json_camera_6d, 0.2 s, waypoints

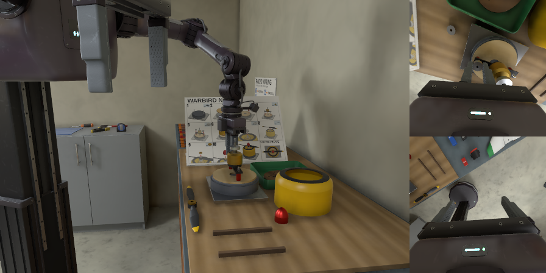R -78 -65 318, 1 98 21, -30 21 -93, 110. L 88 53 944, 1 98 22, 36 20 -91, 22. Base. Camera 374, -1 -98 -21
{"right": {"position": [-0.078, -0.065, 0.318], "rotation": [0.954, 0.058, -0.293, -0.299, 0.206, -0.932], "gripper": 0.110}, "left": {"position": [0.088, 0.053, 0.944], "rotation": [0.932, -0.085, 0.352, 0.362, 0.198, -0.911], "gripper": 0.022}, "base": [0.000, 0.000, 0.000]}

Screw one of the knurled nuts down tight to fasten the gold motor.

{"right": {"position": [-0.079, -0.065, 0.318], "rotation": [0.954, 0.057, -0.294, -0.299, 0.206, -0.932], "gripper": 0.110}, "left": {"position": [0.089, 0.057, 0.945], "rotation": [0.932, -0.085, 0.353, 0.363, 0.198, -0.911], "gripper": 0.010}, "base": [0.000, 0.000, 0.000]}
